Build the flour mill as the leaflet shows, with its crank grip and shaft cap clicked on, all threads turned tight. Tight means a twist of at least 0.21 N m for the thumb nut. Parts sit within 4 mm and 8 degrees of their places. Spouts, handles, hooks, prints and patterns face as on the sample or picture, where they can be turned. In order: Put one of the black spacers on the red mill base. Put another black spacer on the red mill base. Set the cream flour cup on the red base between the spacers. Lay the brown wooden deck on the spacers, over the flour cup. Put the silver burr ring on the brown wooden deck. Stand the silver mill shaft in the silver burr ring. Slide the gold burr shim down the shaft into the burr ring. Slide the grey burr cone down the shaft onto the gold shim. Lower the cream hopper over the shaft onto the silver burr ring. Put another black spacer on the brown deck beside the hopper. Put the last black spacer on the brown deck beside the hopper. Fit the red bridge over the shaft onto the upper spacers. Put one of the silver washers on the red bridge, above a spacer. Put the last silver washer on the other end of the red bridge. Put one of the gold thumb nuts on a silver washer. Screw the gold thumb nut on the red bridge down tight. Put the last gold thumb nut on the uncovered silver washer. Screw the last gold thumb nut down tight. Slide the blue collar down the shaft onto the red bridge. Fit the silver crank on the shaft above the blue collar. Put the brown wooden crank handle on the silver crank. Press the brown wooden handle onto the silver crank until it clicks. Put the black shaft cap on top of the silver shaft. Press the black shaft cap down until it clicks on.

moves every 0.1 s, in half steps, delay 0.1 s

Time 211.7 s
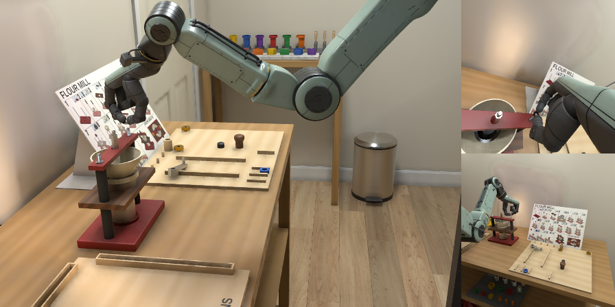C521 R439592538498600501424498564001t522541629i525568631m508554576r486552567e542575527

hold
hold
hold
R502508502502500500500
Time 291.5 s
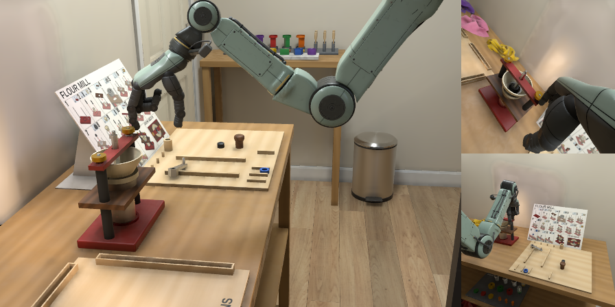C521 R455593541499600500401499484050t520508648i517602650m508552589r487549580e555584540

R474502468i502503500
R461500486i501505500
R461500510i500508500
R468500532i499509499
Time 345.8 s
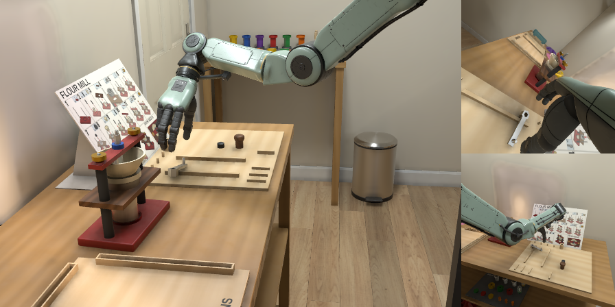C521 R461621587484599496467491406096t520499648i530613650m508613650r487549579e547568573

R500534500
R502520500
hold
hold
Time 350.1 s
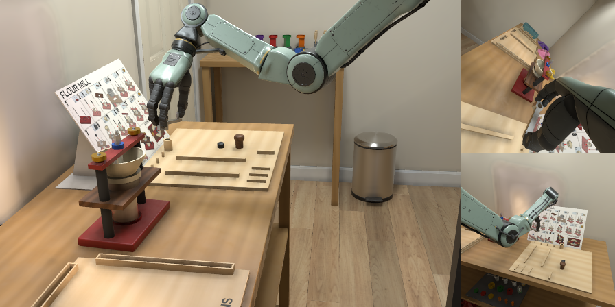C521 R458598577486599503453496412077t521510649i531605650m508606650r487551567e546571566

R481444413504534496500
R478454409506536496500
R478464409506536496500t500527497
R478470409504534496500
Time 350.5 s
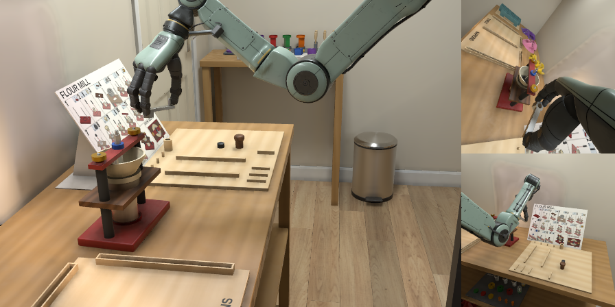C521 R454585558491599510432501427077t521510649i531605650m508606650r487551567e544574555

R481472411506534496500
R481474411506536496500
R478472409506536496500
R479474411506536498500
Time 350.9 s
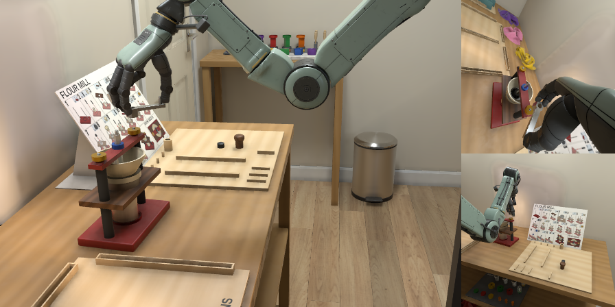C521 R449579539499599516414507449077t520510649i531605650m508606650r487551567e540573541

R479478413506534498500
R484494431504526498500
R492512462502514498500
R499522486502506500500
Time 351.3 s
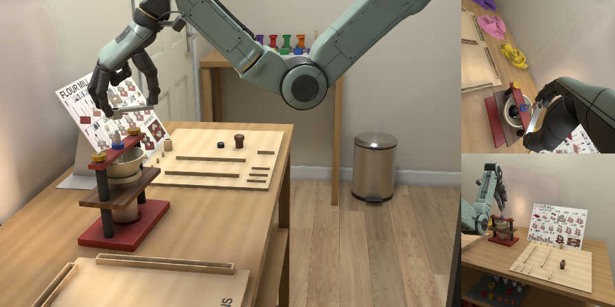C521 R445575521506598519405511472077t520510649i531605650m508606650r487551567e536569527

hold
hold
R500498500
hold
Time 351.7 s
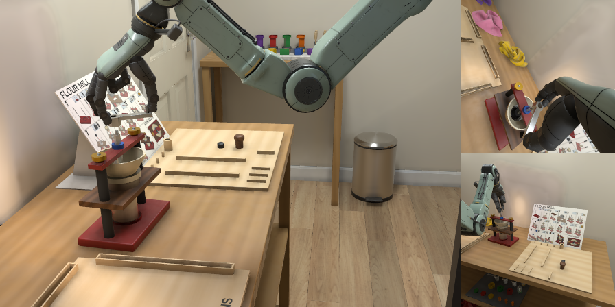C521 R445578519507598520404512475077t520510649i531605650m508606650r487551567e537570526

hold
hold
hold
hold
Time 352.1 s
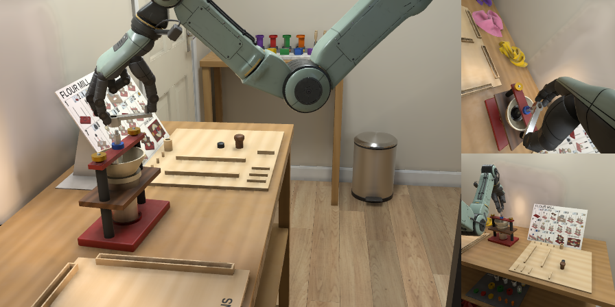C521 R445578519506598520404512475077t520510649i531605650m508606650r487551567e537570526

hold
R502506500496502498500
R502512502492504498500
R502512502
R502508502
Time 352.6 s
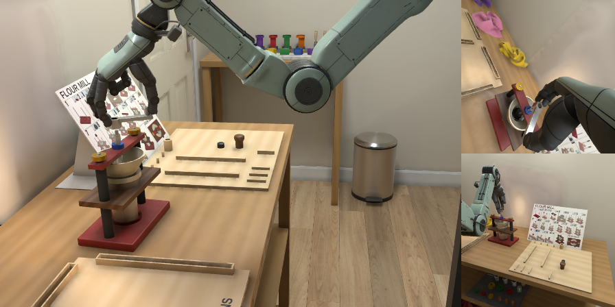C521 R445580519508598517404512476077t520510649i531605650m508606650r487551567e537570527

R500506500
R500506500
R500508500
R500510500
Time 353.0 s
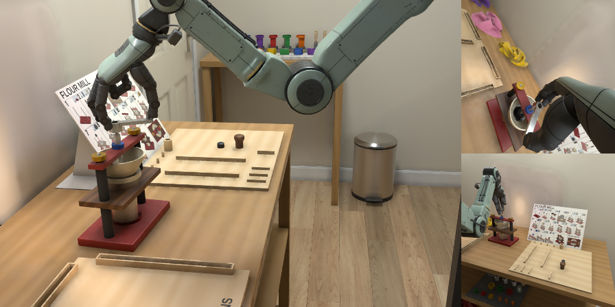C521 R445582519508598516404511476077t520510649i531605650m508606650r487551567e538571527

R502510500
R502508500
R502508500
R500510500
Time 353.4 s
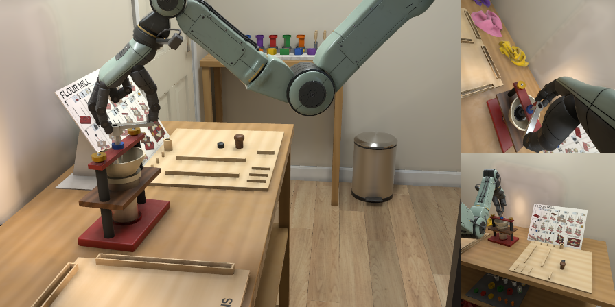C521 R445583519507598516404511476077t520509649i531605650m508606650r487551567e539572527

hold
hold
hold
R500502500
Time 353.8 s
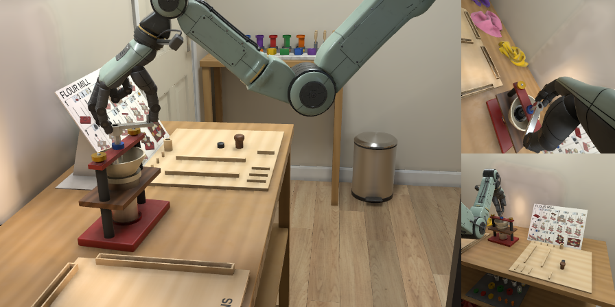C521 R445584519506598516403510476077t520509649i531605650m508605650r487551567e539572527

R500496500
R500490500
R500486500
R502488500
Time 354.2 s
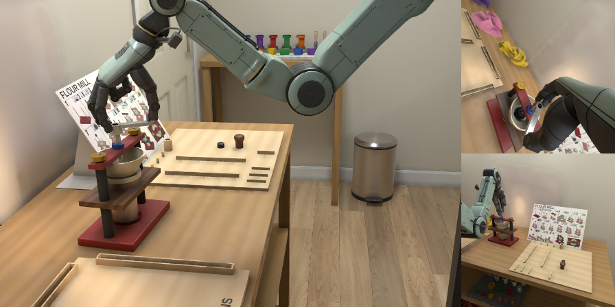C521 R445582519507598516404511476077t520509649i531605650m508605650r487551567e539572527

hold
hold
Rt502527497i497486499m501486498
hold
hold
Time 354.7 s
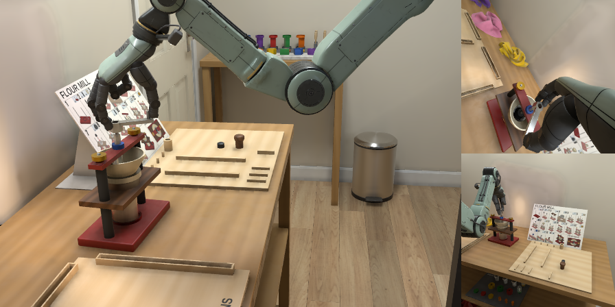C521 R445581519507598516404511476077t520509649i531605650m508605650r487551567e538571527

hold
hold
R500504500498500500500
R502508500
R502510502
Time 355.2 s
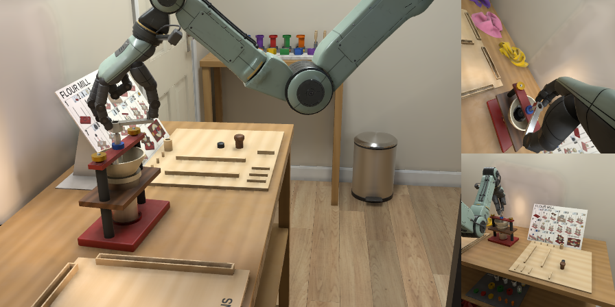C521 R445582519507598516404511476077t520509649i530605650m508605650r487551567e538571527

R500510502
R500508500
R502506500
hold
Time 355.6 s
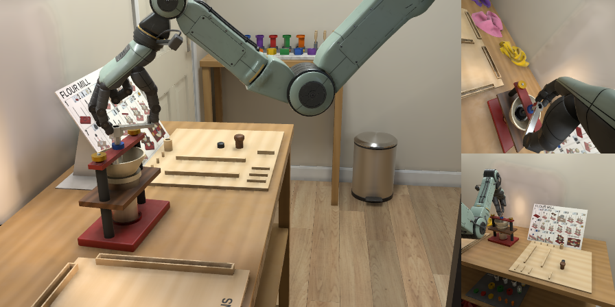C521 R445584519508598516404511476077t520509649i530605650m508605650r487551567e539572527

R500500500
hold
hold
R500502500
R500506500
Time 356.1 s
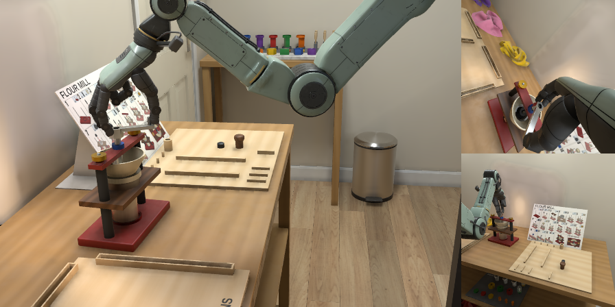C521 R445585519508598516404511476077t520509649i530605650m508605650r487551567e540573527

R500510500
R502514500
R502512500
R500508500
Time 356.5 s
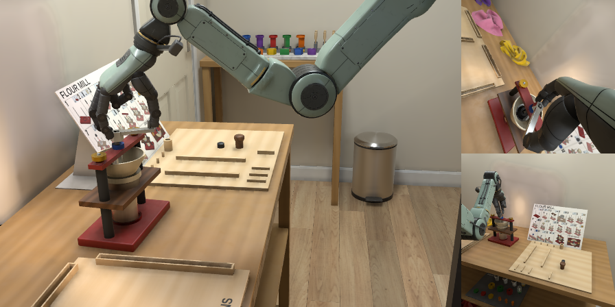C521 R445587519507598516404511476077t520509649i530605650m508605650r487551567e540574527

R500504500
hold
hold
R502500502t501521499i498490500m501490499
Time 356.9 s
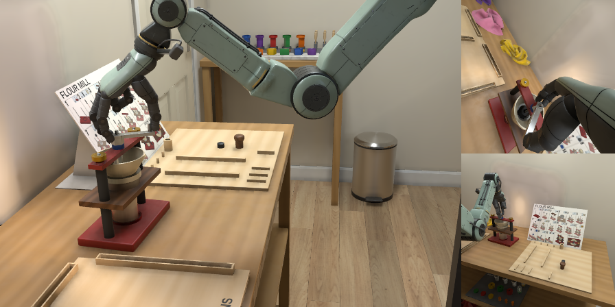C521 R445588519507598516404511476077t520509649i530605650m508605650r487551567e541574527

R500502502t500507500i499497500m500497500
R500502500t500499500i500501500m500501500
hold
Ri500501500m500501500
